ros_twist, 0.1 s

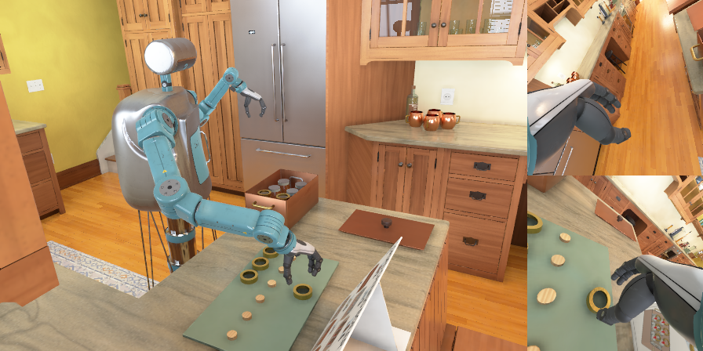R 470 -532 73, 0 1 -100, 85 52 1, 63, tips 15 8 124, 24 86 125, 6 86 125. L 326 474 322, 0 0 -100, -99 -15 0, 44, tips 15 -18 124, 24 -76 125, 6 -76 126. Base. Camera 408 -1462 735, -3 93 -36, 100 1 -5

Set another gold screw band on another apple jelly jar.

right_twist: {linear: {x: 0.000, y: 0.000, z: 0.000}, angular: {x: 0.00, y: 0.00, z: 0.00}}
right_gripper: {position: 0.063}
right_thumb: {thumb_x: 0.000, thumb_y: 0.000, thumb_z: 0.000}
right_index: {index_x: 0.000, index_y: 0.000, index_z: 0.000}
right_middle: {middle_x: 0.000, middle_y: 0.000, middle_z: 0.000}
left_twist: {linear: {x: 0.000, y: 0.000, z: 0.000}, angular: {x: 0.00, y: 0.00, z: 0.00}}
left_gripper: {position: 0.044}
left_thumb: {thumb_x: 0.000, thumb_y: 0.000, thumb_z: 0.000}
left_index: {index_x: 0.000, index_y: 0.000, index_z: 0.000}
left_middle: {middle_x: 0.000, middle_y: 0.000, middle_z: 0.000}
cmd_vel: {linear: {x: 0.000, y: 0.000}, angular: {z: 0.00}}
